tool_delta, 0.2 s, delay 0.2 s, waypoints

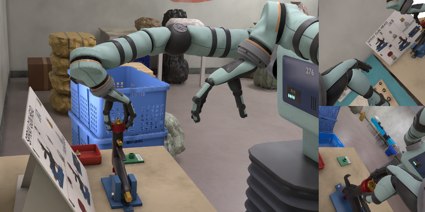R -97 373 1122, 0 100 0, 84 0 54, 32, tips 13 17 104, 21 62 106, 6 63 106. L 126 239 813, 0 100 0, 96 0 27, 81, tips 13 10 103, 18 -89 104, 3 -90 105. Base. Camera 1350, 1 27 96, 100 -4 0

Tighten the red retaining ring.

R500500502500501601486t503520495i497488497m500489497 L500499500 B500500500
